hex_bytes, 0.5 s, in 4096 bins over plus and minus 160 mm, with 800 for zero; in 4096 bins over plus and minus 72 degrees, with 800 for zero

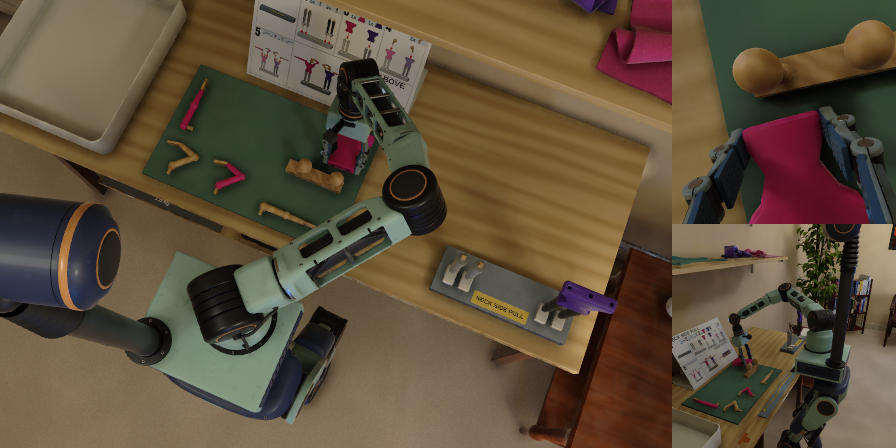R 19 1435 556, -10 96 -27, -93 0 36, 65. Base. Camera 1481, 0 96 27, 100 0 0

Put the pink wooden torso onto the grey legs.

6973945C98D65AD88E98A800800800
